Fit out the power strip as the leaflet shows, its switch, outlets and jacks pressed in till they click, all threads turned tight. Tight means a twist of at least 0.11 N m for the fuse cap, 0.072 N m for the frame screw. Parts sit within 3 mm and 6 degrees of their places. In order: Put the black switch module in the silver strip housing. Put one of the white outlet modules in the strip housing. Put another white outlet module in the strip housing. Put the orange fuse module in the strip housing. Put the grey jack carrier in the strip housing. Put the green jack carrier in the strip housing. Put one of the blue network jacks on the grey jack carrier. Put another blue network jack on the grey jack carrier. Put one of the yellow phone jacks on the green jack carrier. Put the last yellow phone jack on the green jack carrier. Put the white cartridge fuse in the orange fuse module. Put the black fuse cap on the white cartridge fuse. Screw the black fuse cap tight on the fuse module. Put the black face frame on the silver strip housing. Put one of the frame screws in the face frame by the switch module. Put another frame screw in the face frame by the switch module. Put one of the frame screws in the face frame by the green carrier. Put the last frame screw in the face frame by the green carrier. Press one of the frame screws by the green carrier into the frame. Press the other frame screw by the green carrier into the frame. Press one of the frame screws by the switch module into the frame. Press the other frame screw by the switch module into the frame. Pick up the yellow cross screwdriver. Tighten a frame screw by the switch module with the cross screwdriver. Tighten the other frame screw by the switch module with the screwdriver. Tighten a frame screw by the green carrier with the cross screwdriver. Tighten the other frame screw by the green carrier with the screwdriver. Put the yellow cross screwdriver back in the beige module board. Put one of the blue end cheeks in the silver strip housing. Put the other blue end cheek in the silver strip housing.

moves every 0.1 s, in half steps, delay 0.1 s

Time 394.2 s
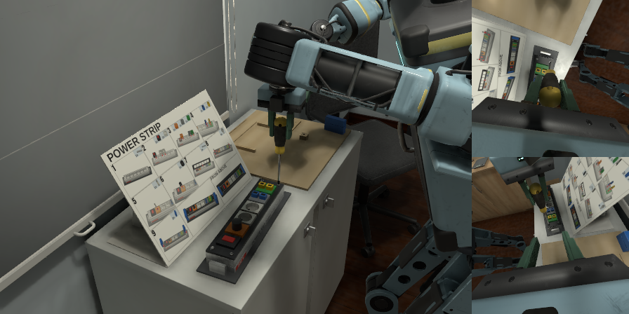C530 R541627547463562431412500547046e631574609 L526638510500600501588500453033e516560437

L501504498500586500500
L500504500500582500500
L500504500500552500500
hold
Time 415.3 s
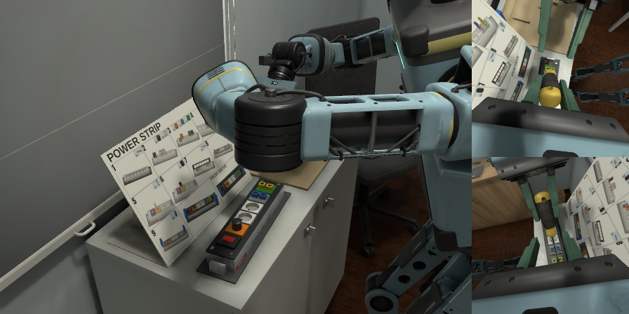C530 R513627502463562431412500547046e585612594 L507629489527582551588501453033e509570388

hold
R492512485
R484522470 L500498500
R483526467501500498500
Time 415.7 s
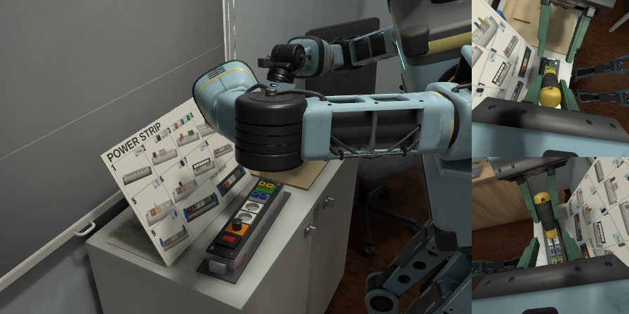C530 R512629500463562431412500547046e584612593 L507629489526582551588501453033e509570388

R484526470
R486524473
R489520477
R493512488 L500500500
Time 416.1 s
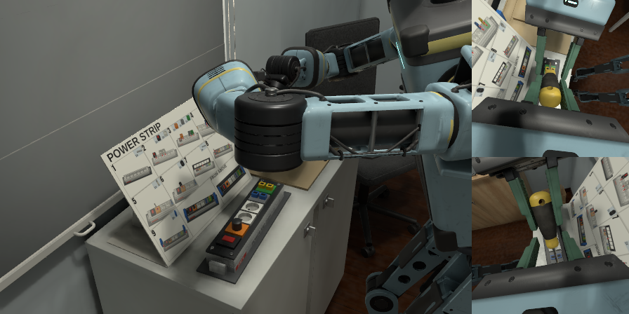C530 R509634494463563431412500547046e579617587 L507629489526582551588501453033e509569388

hold
hold
R502500501500500500460
R500500500500500500460
R500500500500500500460
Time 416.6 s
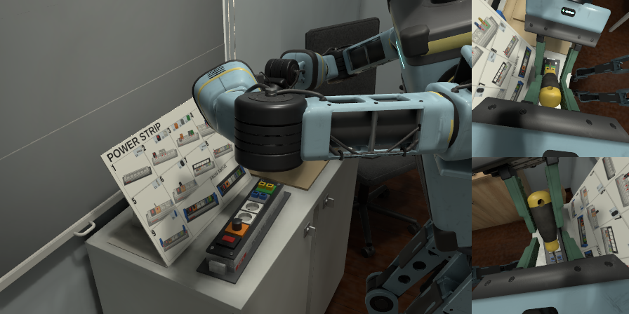C530 R508635493463563431412500547046e578618586 L507629489526582551588501453033e509569388

R500500500500500500468
hold
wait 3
L500500500500500500521
hold
